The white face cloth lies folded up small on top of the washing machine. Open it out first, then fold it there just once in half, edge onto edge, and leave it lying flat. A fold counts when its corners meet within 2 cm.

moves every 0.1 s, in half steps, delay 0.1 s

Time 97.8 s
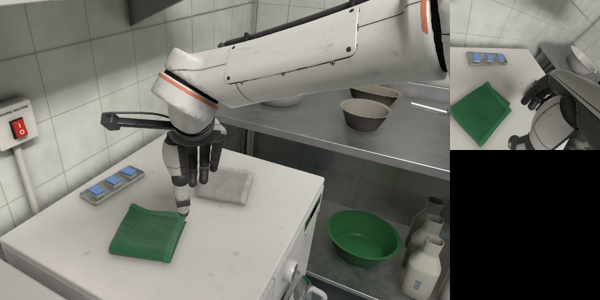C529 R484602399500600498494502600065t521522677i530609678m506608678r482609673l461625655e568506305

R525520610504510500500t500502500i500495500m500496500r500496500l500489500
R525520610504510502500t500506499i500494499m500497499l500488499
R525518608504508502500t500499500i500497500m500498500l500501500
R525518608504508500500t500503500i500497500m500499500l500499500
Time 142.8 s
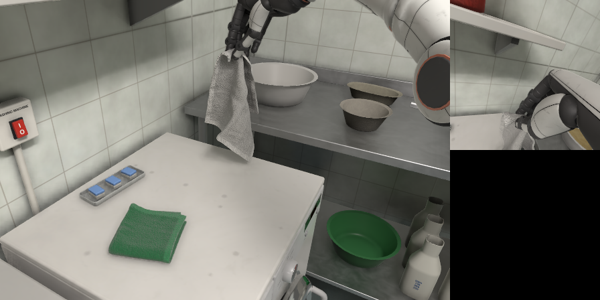C529 R508552479459591504454475585000t522557677i530578679m506571678r482570672l460573655e573528352

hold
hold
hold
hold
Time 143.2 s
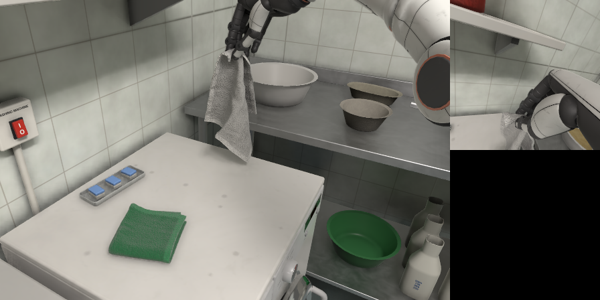C529 R508552479459591504454475585000t522557677i530578679m506571678r482570672l460573655e573528352

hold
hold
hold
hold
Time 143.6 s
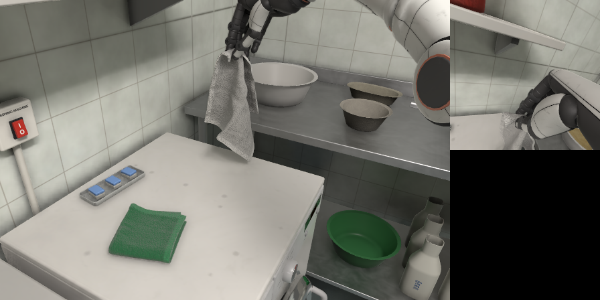C529 R508552479459591504454475585000t522557677i530578679m506571678r482570672l460573655e573528352

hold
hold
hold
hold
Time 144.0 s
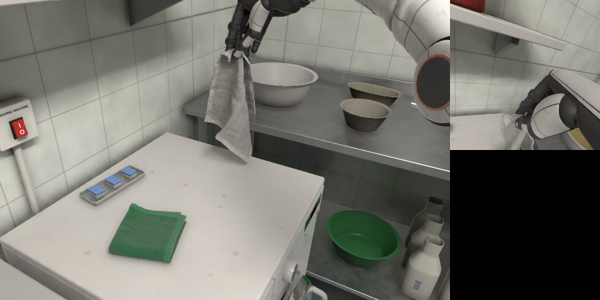C529 R508552479459591504454475585000t522557677i530578679m506571678r482570672l460573655e573528352

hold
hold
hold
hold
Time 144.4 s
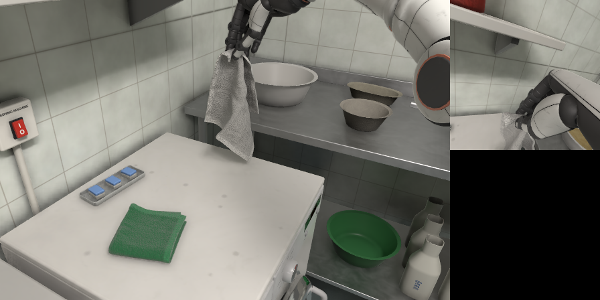C529 R508552479459591504454475585000t522557677i530578679m506571678r482570672l460573655e573528352

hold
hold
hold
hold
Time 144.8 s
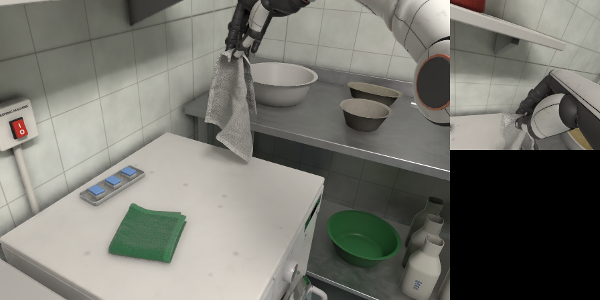C529 R508552479459591504454475585000t522557677i530578679m506571678r482570672l460573655e573528352

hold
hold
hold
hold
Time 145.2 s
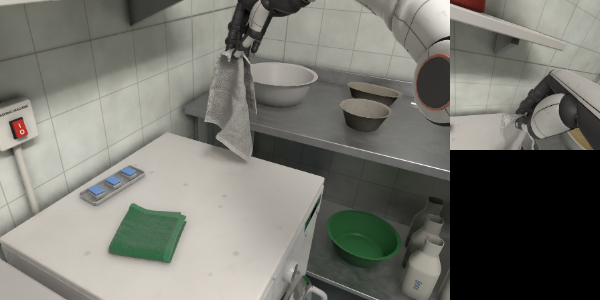C529 R508552479459591504454475585000t522557677i530578679m506571678r482570672l460573655e573528352

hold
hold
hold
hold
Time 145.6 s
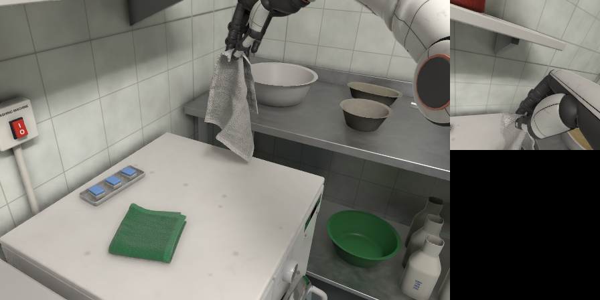C529 R508552479459591504454475585000t522557677i530578679m506571678r482570672l460573655e573528352

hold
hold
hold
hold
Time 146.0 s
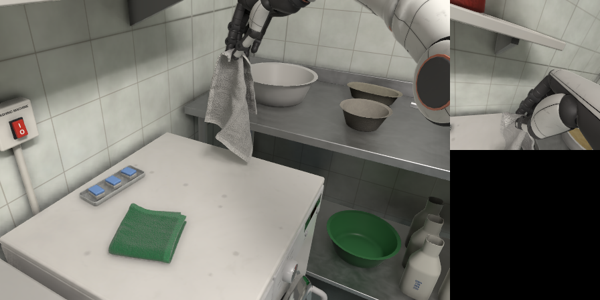C529 R508552479459591504454475585000t522557677i530578679m506571678r482570672l460573655e573528352

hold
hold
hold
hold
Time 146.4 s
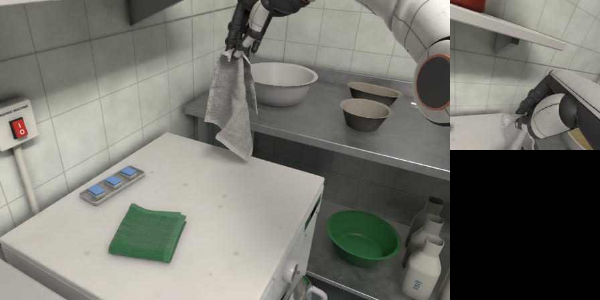C529 R508552479459591504454475585000t522557677i530578679m506571678r482570672l460573655e573528352

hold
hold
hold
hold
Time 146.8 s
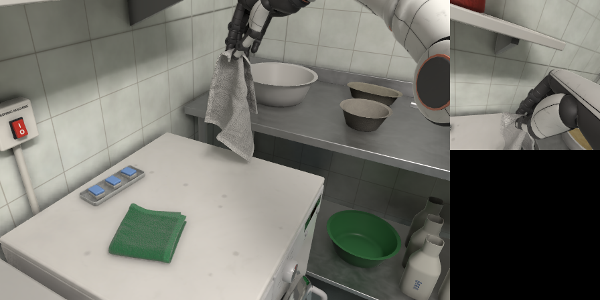C529 R508552479459591504454475585000t522557677i530578679m506571678r482570672l460573655e573528352

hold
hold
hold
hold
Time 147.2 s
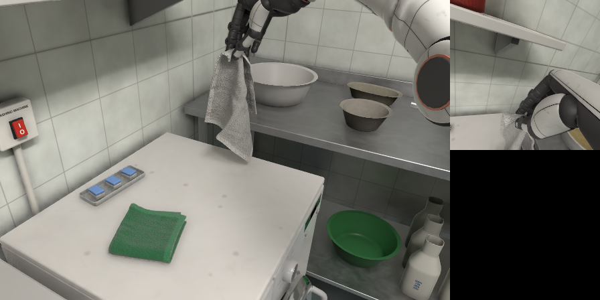C529 R508552479459591504454475585000t522557677i530578679m506571678r482570672l460573655e573528352

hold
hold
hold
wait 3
R500498502502500504500
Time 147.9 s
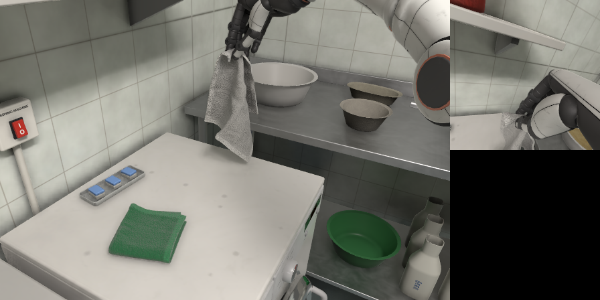C529 R508552479459591504454475585000t522557677i530578679m506571678r482570672l460573655e573528352

R500500506506500508500
R498504514514498512500
R494504522520498518500
R490508530520498518500
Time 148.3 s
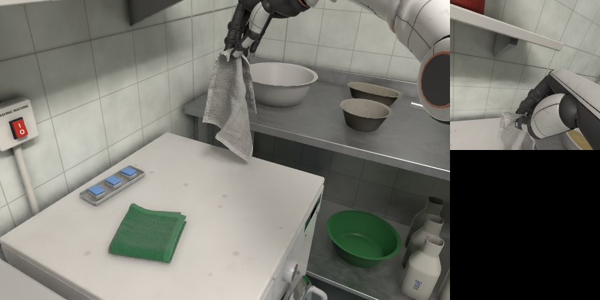C529 R507553482453588510455466582000t522557677i530578680m506571678r482570672l460573655e575526350

R488508534520498516500
R486510530516500514500
R488510520512500510500
R498510496506500502500
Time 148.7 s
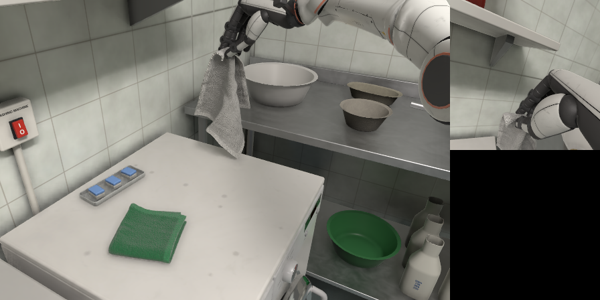C529 R503555490444580520458451577000t522557677i530578680m506571679r482570672l460573655e575528353

R508510470502502494500
R516510452498502488500
R520514446494500486500
R522520444492498484500
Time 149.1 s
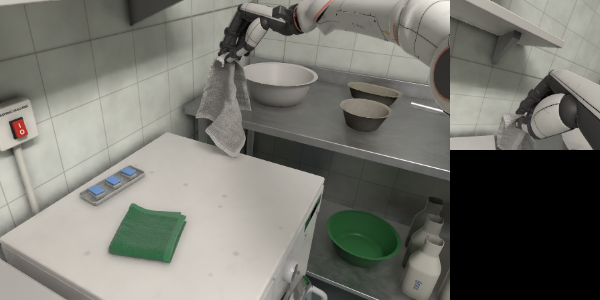C529 R505558483448583521456453577000t522557677i530578680m506571679r482570672l460573655e576521344

R522524442490496484500
R522524440490496484500
R524526440490496482500
R522530440490494482500
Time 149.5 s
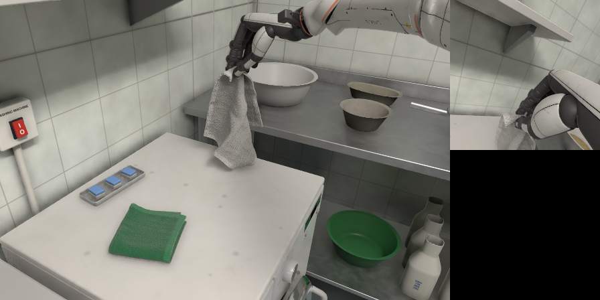C529 R510564470457589515450463578000t522557677i530578680m506571679r482570672l460573655e577515334

R520534444492494484500
R518540444494494486500
R516542446496494488500
R516544446496494488500
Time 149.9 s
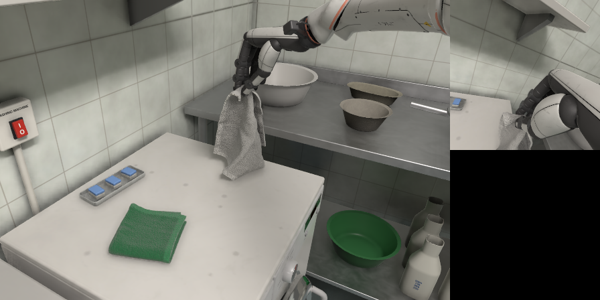C529 R515572458467594510444471578000t523557677i530578680m506571679r482570672l460573655e579511326

R516544446498492490500
R516544448498492490500
R516540454498494490500
R510528464498496492500
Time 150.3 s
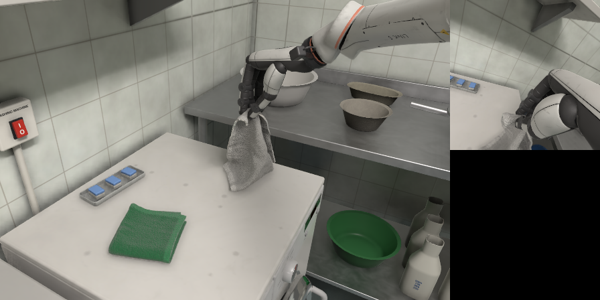C529 R519584445474596508438477575000t523557677i530578680m506571679r482570672l460573655e580508319

R508516476
R504506488498498498500
hold
hold
